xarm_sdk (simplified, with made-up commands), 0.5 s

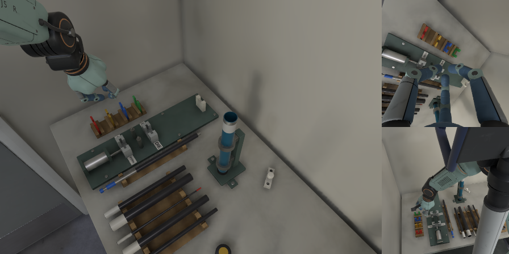R 322 421 177, 21 26 -94, 95 17 25, 15, tips 0 -16 147, 13 7 146, -13 7 146. Camera 332 -126 694, 23 54 -81, 90 -43 -3
arm.set_servo_cartesian([322.0, 421.0, 176.8, 164.9, -12.0, 103.5])
arm.set_gripper_position(87)
arm.move_thumb(0.0, -15.9, 146.7)
arm.move_index(12.9, 7.4, 146.1)
arm.move_middle(-13.1, 7.4, 146.0)

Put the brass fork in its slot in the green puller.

arm.set_servo_cartesian([317.0, 448.7, 149.9, 169.8, -6.5, 114.8])
arm.set_gripper_position(106)
arm.move_thumb(0.0, -16.6, 147.0)
arm.move_index(14.4, 8.5, 147.0)
arm.move_middle(-14.4, 8.5, 147.0)
